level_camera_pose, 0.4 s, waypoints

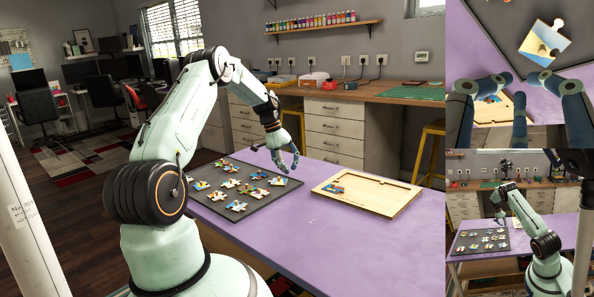R 173 487 1062, 23 96 -15, 37 6 93, 22, tips 0 -19 146, 16 10 146, -17 10 146. Base. Camera 1379, -4 34 94, 99 13 0
R543622515523596485537506593022t500500500i500500500m500500500 B500500500

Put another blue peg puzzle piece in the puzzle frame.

R535624520531593480492524597022i499500500m501500500
